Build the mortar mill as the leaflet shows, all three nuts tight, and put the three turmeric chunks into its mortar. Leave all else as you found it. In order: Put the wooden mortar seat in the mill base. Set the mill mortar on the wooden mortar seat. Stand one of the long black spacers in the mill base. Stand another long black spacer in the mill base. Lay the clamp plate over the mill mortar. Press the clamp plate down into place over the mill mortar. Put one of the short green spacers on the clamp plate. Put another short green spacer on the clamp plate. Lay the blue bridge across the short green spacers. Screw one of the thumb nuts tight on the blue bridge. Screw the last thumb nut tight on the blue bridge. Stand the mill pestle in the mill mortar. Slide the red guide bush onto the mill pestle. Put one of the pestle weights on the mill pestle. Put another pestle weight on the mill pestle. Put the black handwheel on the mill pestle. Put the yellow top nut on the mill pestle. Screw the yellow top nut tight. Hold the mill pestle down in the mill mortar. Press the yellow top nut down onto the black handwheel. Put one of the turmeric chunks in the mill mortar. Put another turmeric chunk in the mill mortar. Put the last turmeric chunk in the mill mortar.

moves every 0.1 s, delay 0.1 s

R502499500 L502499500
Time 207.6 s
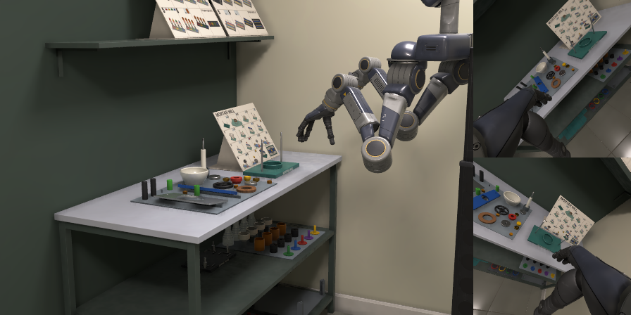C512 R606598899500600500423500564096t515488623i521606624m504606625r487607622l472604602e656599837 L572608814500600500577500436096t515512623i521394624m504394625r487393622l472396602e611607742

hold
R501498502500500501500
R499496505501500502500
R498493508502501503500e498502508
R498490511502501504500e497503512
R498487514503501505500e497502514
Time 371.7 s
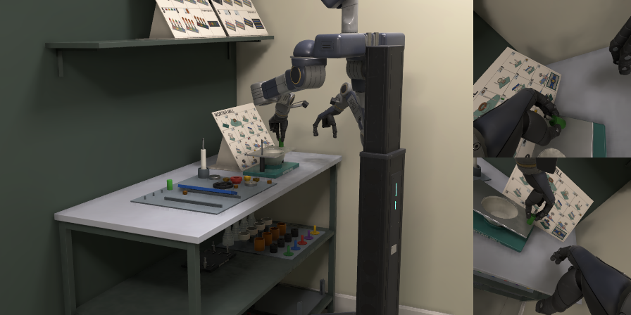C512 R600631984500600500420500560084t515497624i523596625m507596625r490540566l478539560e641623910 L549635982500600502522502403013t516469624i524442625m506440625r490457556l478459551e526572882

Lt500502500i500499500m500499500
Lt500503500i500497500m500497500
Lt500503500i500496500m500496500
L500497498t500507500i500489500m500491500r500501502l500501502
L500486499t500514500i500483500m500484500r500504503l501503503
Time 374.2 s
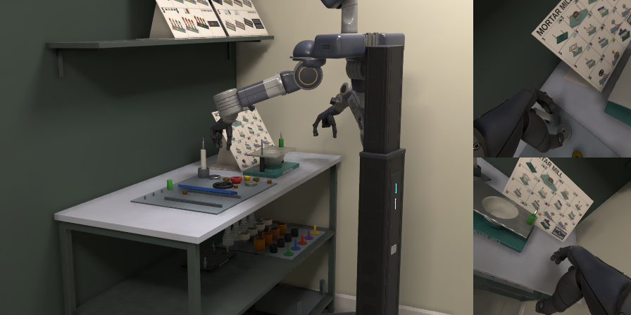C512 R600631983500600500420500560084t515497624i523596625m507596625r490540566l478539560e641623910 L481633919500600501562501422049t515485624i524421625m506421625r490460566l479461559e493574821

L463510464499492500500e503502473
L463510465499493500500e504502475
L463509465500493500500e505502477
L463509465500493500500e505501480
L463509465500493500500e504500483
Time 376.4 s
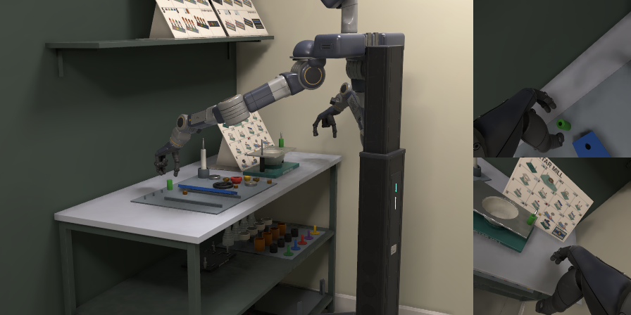C512 R599631983500600500420500560084t515497624i523596625m507596625r490540566l478539560e641623910 L430650872501600500585499448049t515485624i524421625m506421625r490460566l479461559e498578797

hold
L502504499t500495500i500505500m500505500
L502509499
L502512500500499501500t500495500i500505500m500505500
L501512500t500496500i500505500m500505500
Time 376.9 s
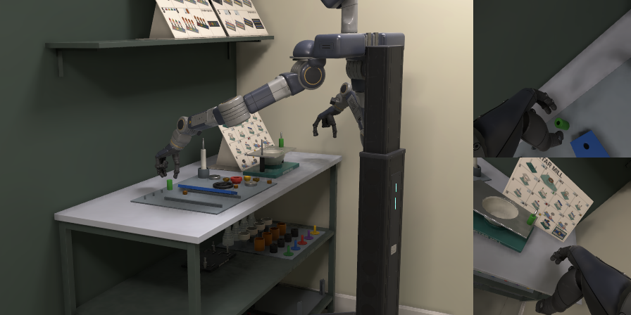C512 R600631983500600500420500560084t515497624i523596625m507596625r490540566l478539560e641623910 L431652872501600500585499448041t515481624i524426625m506425625r490460566l479461559e498579798

L501510500t500496500i500505500m500505500
L501507499t500496500i500505500m500505500
L501505499t500496500i500505500m500505500
L501503500t500496500i500505500m500505500
Lt500496500i500505500m500505500
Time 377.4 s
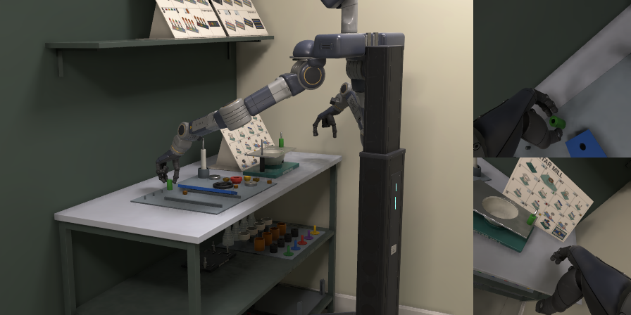C512 R599631983500600500420500560084t515497624i523596625m507596625r490540566l478539560e641623910 L431657872500600500586500448028t515476624i524433625m506433625r490460566l479461559e499582799

Lt500496500i500505500m500505500
Lt500496500i500505500m500505500
Lt500495500i500506500m500505500
Lt500495500i500506500m500505500
Lt500501500i499506500m500500499
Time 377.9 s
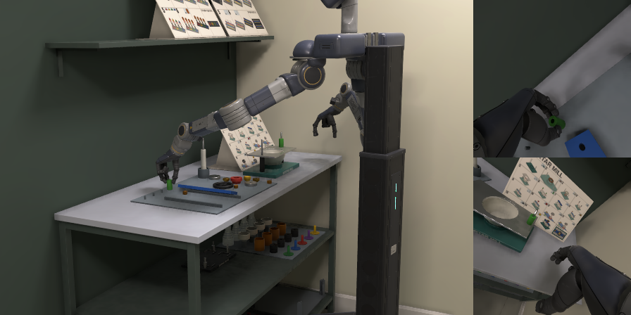C512 R599631983500600500420500560084t515497624i523596625m507596625r490540566l478539560e641623910 L431657872500600500586500449017t515471625i524441626m506439626r490460566l479461559e499582800

Lt500496499i499502499m500502499
Lt501488497i499504498m500505498r500500499l500500499
Lt501484496i499504498m500506498r500500497l501500497
Li499505498
L501497499i499506498m499507497r500500497l501499497
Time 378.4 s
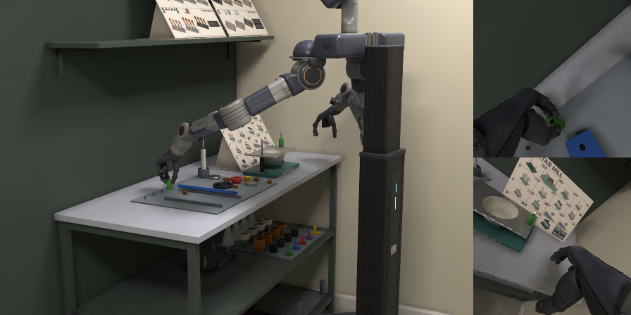C512 R599631983500600500420500560084t515497624i523596625m507596625r490540566l478539560e641623910 L431657872500600500586500449014t515470625i524443625m507440625r490460564l479461558e499582799

L502489500r500500497l501499497
L504480502e496489495
L517479510500502500500i499505498m500508497r500500497l500500498
L531481519499505500500
L539482525499506500500t501486496r499499497l500500498
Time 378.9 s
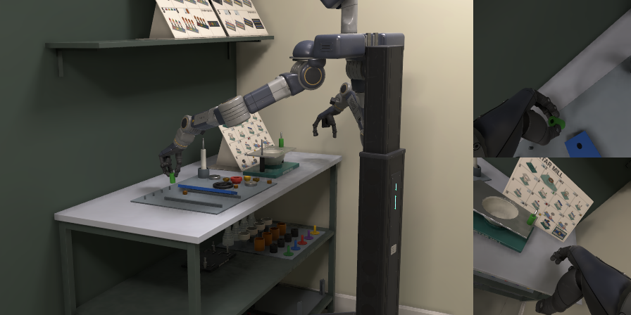C512 R599631983500600500420500560084t515497624i523596625m507596625r490540566l478539560e641623910 L436650876500600500584500447013t515469624i524444625m506440625r491460560l479460554e499579797

L541482526500505500500t501485495m499509496e499496500
L541483526500505500500t502483495i498505498m499510496l500499498e497496504
L541483526500506500500t502482494i498506498r500499498e496497507
L541482527500506499500t501483495l500499499e496498509
L541482527500506499500r500499499l500499499e495497513
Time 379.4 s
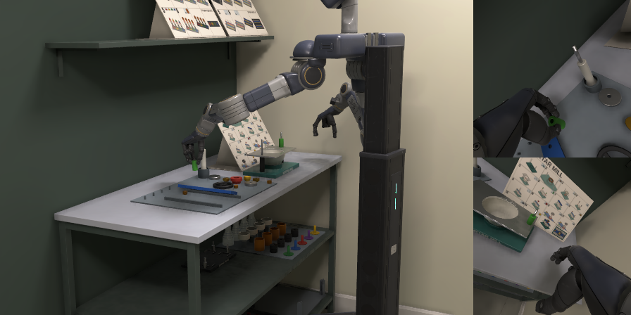C512 R600631983500600500420500560084t515497624i523596625m507596625r490540566l478539560e641623910 L458640890499600500578500438012t516468624i524444625m506440626r490459557l479459551e498577797

L541483526500506500500e494496516
L541483526500505500500t500486496i499505498r500498499e493495518
L541482526500505500500t500488496m500509496
L541482526500506500500t500486495m500510495
L540482526500506500500t500488496i499504499m500509496
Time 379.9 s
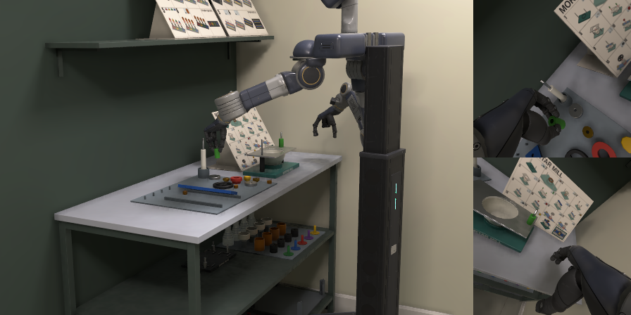C512 R600631983500600500420500560084t515497624i523596625m507596625r490540566l478539560e641623910 L480631905499600500571500430012t515469624i524444625m506440626r490457555l478458551e495576806

L540483526500506500500i499503499e494493529
L541482526500506499500t500488497m500508497e495492533
L541482526500506499500t500487497i499504499e498494535
L541483525500506500500t500488497e500493537
L540483525500505500500e502493538
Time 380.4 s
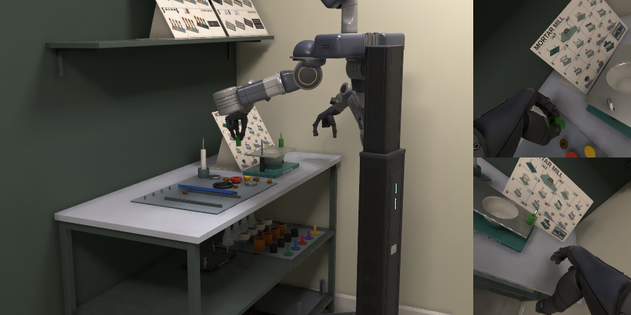C512 R600631983500600500420500560084t515497624i523596625m507596625r490540566l478539560e641623910 L502621921500600500563500422013t515469624i524444625m506440626r490457555l478458551e492573823

L540483525500505500500e504492539
L539483524500506500500e506491538
L534485521500505500500e507493533
L527489517500504500500e508494528
L516498509
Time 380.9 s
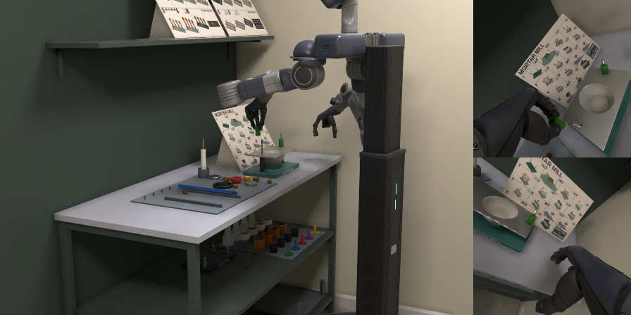C512 R600631984500600500420500560084t515497624i523596625m507596625r490540566l478539560e641623910 L522613934499600499555500416013t515469624i524444625m506440626r490457555l478458551e495568844

L506506502
L501506499
L500503498
hold
hold
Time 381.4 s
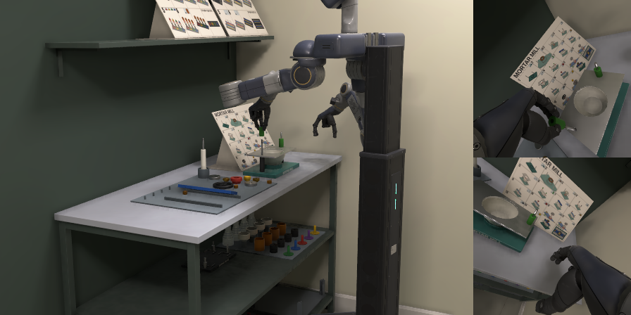C512 R600631983500600500420500560084t515497624i523596625m507596625r490540566l478539560e641623910 L525614936499600499554500416013t515469624i524444625m506440626r490457555l478458551e496569848

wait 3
L500499498
hold
L500499498
hold
hold
L501504497501500503500
L503507496502500505500
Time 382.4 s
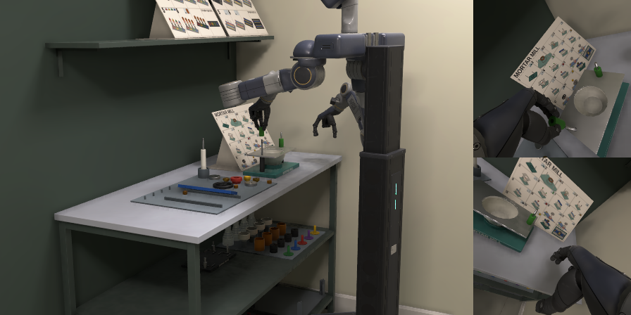C512 R600631984500600500420500560084t515497624i523596625m507596625r490540566l478539560e641623910 L525614936499600499554500416013t515469624i524444625m506440626r490457555l478458551e496569847

L503508497
L501508498501501502500
L500509499
L501511499500500500500i499503499m499509496
L500519499e502507499
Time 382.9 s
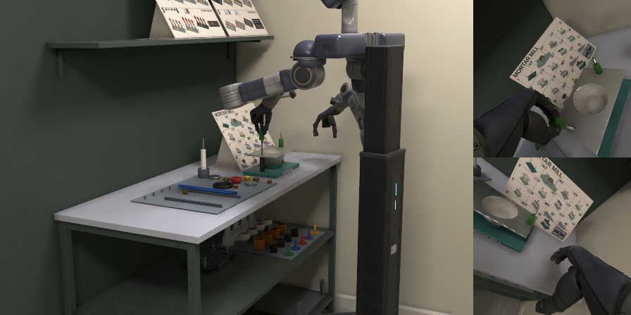C512 R600631984500600500420500560084t515497624i523596625m507596625r490540566l478539560e641623910 L526619935494600501553504415013t515469624i524444625m506440626r490457555l478458551e497571847

L500526499e503510498
L501527498e504512498
L500524498e504511498
L500517499
L500511498
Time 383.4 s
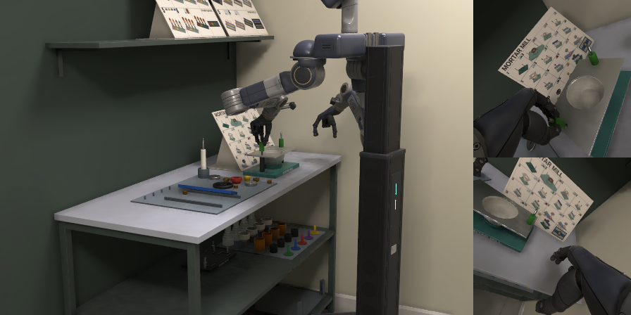C512 R600631984500600500420500560084t515497624i523596625m507596625r490540566l478539560e641623910 L526632935494600501553504415013t515469624i524444625m506440626r490457555l478458551e498577846

L500505498
hold
hold
L500500499t500491498i499502499m500507497
L500501499t500497499i500501500m500502499
Lt500501500i500499500m500499500
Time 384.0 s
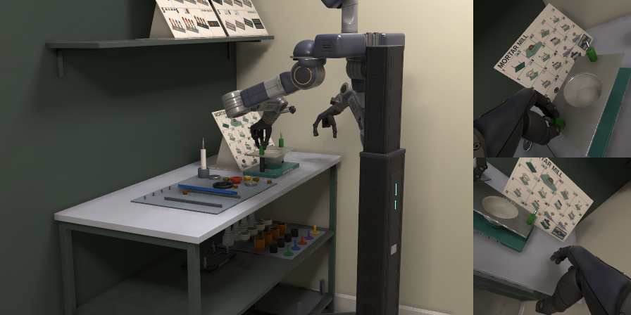C512 R600631984500600500420500560084t515497624i523596625m507596625r490540566l478539560e641623910 L526635935494600501553504415013t515469625i524444625m506440626r490457555l478458551e499579846

Lt500502500i500498500m500498500
Lt500503500i500496500m500497500
L500498498t500504500i500495500m500496500
L500487498t500511500i500485500m500489500r500502504l500501504
L500474498t500517500i499482500m500482500l500501503
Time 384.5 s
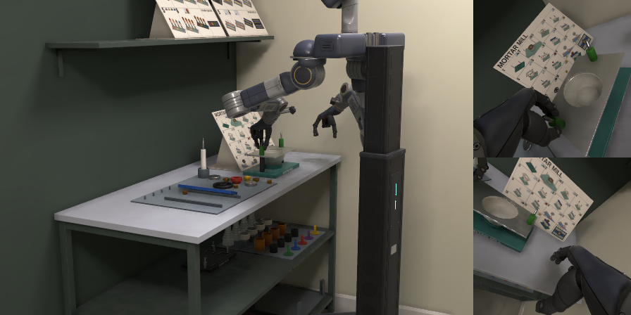C512 R600631984500600500420500560084t515497624i523596625m507596625r490540566l478539560e641623910 L525635935494600501553504415020t515473625i524440625m506436626r490457555l478458551e499579846

L497464494499502500500t500523500i500475500m500477500r500502507l501502506e491481497
L492462488499505500500t500520500i500477500m500479500l500501503e487477488
L483478476498509500500t500512499m501486499r500500502e485484469
L475497465496513499500r500500502l500500502e486492452
R500499498 L472510460495515499500r500500502e490496446
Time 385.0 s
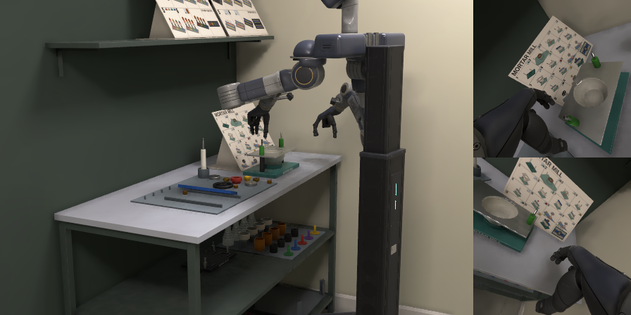C512 R600631984500600500420500560084t515497624i523596625m507596625r490540566l478539560e641623910 L521620930494600500546503411076t515499625i524408626m506408626r490459563l478460556e494570839

L472516460496516499500e495496448
L473517462496516499500r500500502l501500502e498494450
L473517463496515499500e501492455
L473517463495515499500r500501501
L473517463495515499500
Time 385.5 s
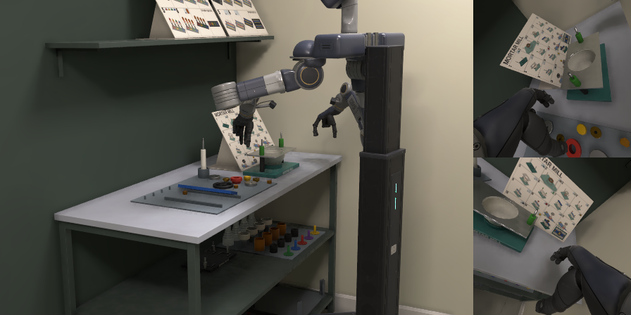C512 R600631983500600500420500560084t515497624i523596625m507596625r490540566l478539560e641623910 L506628908495600493519494402079t515500624i524406626m507406625r490459565l479461559e491567810

L472517463496515499500
L472518462496515499500
L473518462496515500500e508499478
L474518463496516500500
L474518463495516499500
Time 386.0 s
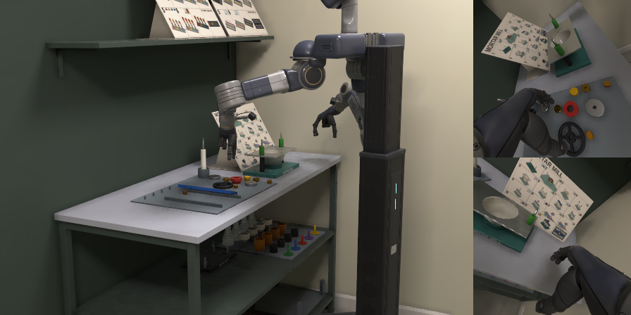C512 R600631983500600500420500560084t515497624i523596625m507596625r490540566l478539560e641623910 L490638887493599487490486401079t515500624i524406626m507406625r490460566l479461560e495565793

L474517463495516499500
L474517463496515500500e505508493
L475516464496515500500e504506495
L479514469496513500500e501506501
L483512477497510500500e500505503
